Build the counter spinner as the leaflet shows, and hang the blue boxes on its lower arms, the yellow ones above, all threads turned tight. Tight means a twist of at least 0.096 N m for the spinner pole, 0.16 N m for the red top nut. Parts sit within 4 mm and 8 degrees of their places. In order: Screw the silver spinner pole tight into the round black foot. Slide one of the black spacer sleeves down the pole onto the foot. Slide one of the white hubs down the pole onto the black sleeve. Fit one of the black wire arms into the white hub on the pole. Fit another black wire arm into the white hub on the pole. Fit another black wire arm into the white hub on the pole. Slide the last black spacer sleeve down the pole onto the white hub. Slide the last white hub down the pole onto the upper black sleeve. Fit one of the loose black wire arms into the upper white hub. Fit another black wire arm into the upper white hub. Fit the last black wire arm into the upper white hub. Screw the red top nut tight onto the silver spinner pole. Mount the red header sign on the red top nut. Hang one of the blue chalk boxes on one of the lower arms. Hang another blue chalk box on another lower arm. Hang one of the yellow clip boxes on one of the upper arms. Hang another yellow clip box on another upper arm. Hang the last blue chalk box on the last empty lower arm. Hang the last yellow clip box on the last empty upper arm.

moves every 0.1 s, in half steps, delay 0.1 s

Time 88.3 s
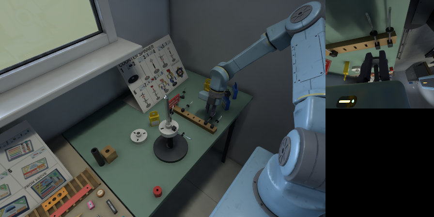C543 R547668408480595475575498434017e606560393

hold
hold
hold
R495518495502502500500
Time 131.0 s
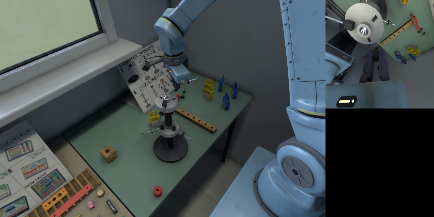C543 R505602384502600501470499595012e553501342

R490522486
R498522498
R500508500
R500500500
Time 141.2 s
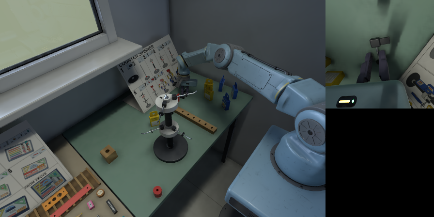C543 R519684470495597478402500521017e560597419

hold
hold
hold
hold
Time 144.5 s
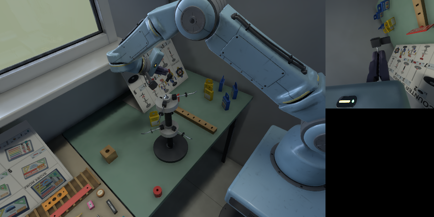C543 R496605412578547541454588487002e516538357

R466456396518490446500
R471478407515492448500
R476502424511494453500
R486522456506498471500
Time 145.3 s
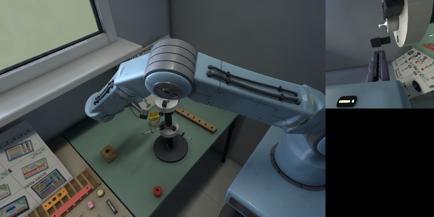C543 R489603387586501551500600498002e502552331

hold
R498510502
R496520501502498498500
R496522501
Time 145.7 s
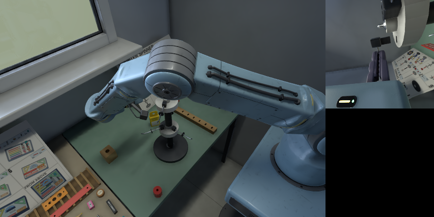C543 R489604387586501551500600498002e502554332

R498518500
hold
hold
hold
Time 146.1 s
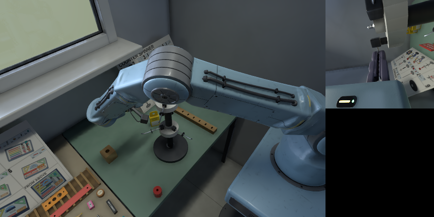C543 R488607387586500552501600499002e501556332

R500512500e499506510
R500520500500500500510
R500516500
hold
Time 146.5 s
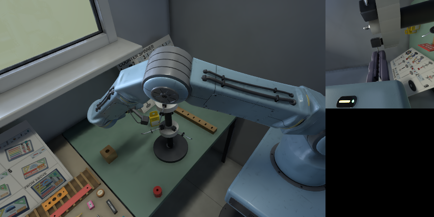C543 R488610388586500552501600499007e501557333

hold
R500500500
R500504500
R500508500
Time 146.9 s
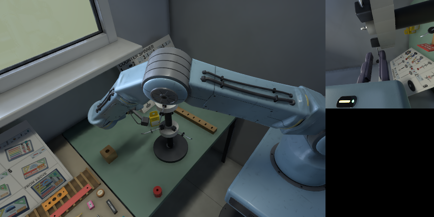C543 R488610387586500552501600499016e500557334

R500508500
hold
hold
hold
R480500487
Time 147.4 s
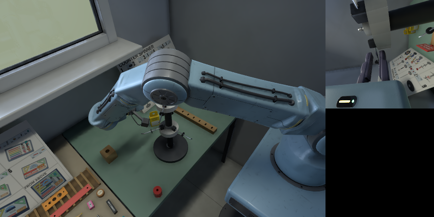C543 R488612387586500552501600499016e500558334

R461498472496498499500
R457488458483494490500
R471472449466492481500
R489458432452490479500
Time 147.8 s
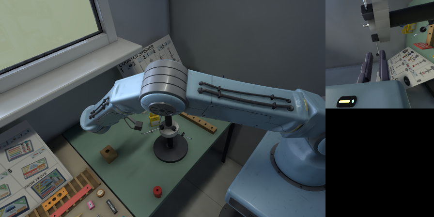C543 R482610382585500553504600493016e499562328

R507448420444488482500
R518446412439488486500e545402466
R523456410439488491525
R524468413438486497500
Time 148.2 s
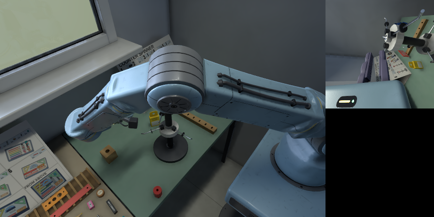C543 R482600365581512558519588456016e505547318

R526480415439486504531
R523494418440486510500
R521508424441484516500
R518522430443482520500
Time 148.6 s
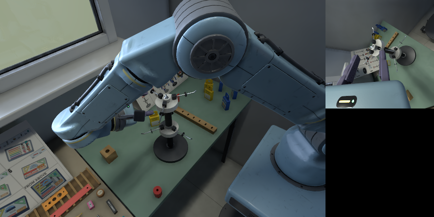C543 R488596346574540555525559423049e517528318

R517534436446480523500
R512550443448476527500
R509562449449476529500
R504572456453474530500e524482548
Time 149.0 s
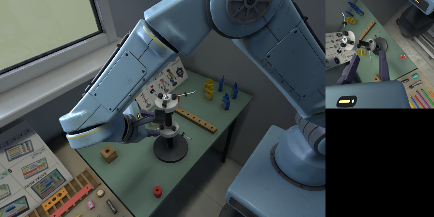C543 R492605330553575540534524409049e528516327

R501582462455470532500e515492551
R498588469459470531500
R495594475463470531500
R493604481468468530500
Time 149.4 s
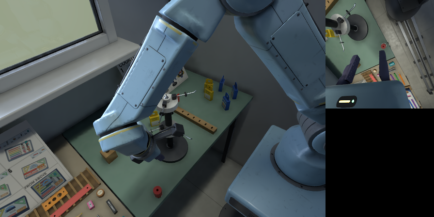C543 R492623322528594521551504414049e529517336

R492616487470466530500
R489620490474470527500
R490620499479476521500
R491618505488484514500
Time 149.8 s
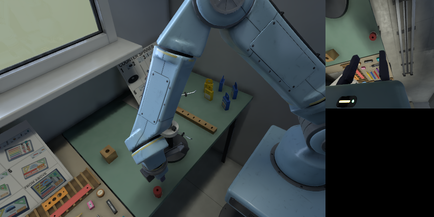C543 R490648319505600503569499428049e519528340

R491612509
R491590509500498502500
R493568509
R497542508
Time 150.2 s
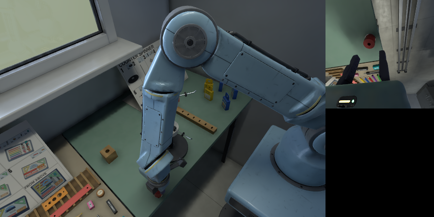C543 R489668319501600499573499432049e510539336

R497516504
hold
R500500502
hold
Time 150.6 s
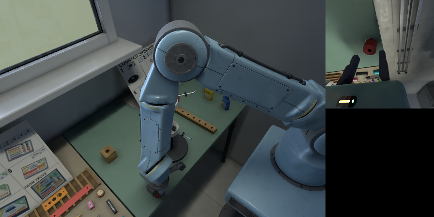C543 R488673320501600499573499432049e507543334

R500510502
R499524506
R499534506
R500538502
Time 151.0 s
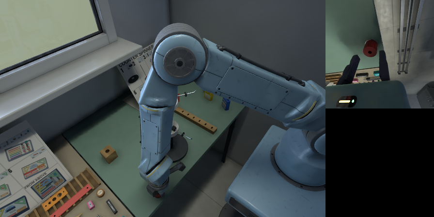C543 R488676321501600499573499432049e505547333

R495530503502502500500
R493522507
R493512507
hold
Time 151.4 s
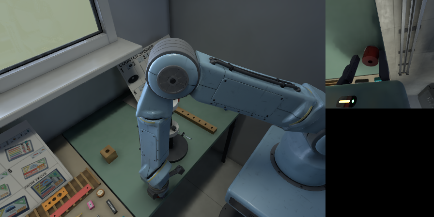C543 R487682322501600500572499431049e503552332

hold
R500500500500500500460
R500500500500500500460
R500500500500500500460
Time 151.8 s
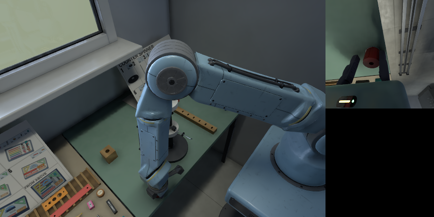C543 R487683322501600500572499431048e503552332

R500500500500500500461
hold
hold
hold
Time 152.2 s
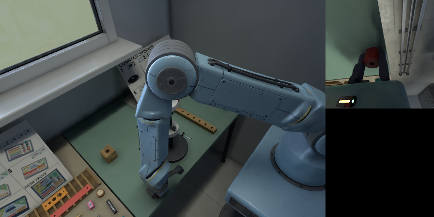C543 R487683322501600500572499431030e503552332

R500494500
R500484500
R500476500
R500478500
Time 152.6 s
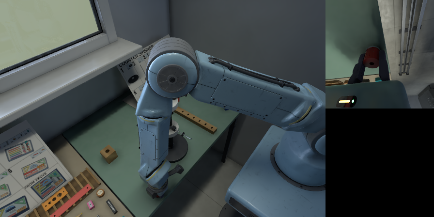C543 R487680322501600500573500431030e504549333

R500484500
hold
hold
hold
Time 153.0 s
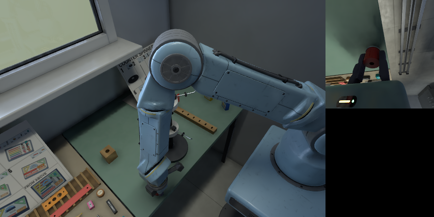C543 R487678322501600500572499431030e505547334

hold
R506476499506490499500
R512448500515480496500
R520422501525468493500e534436472
R528406502532456488500
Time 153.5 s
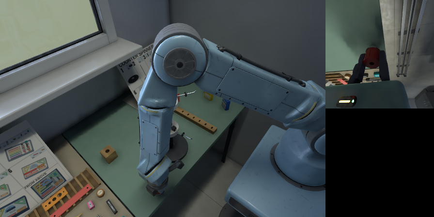C543 R488672322502600505577502437030e507543332

R532392504534452487500
R535386511532452484500
R536386519529452482500
R535386525525452481500
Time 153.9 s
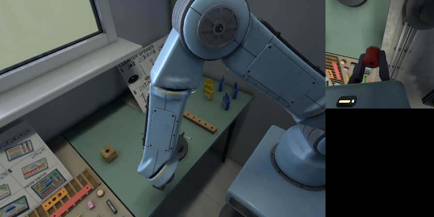C543 R495646324504594533596505473030e523521324

R534388531519454480500
R531392541513456478500
R525394552507458477500
R522402560501462480500
